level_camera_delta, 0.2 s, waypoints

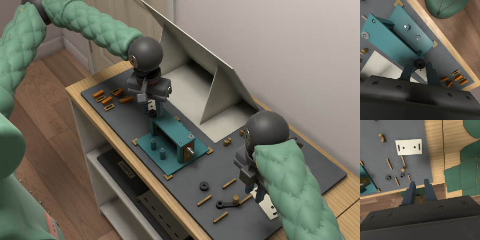R 164 862 578, 0 100 0, 62 0 -79, 23. L -87 906 885, 2 100 1, -93 2 36, 32. Camera 1033, -1 73 68, 100 1 0

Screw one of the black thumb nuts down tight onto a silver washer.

R500500500500500500500 L500499500498401500500
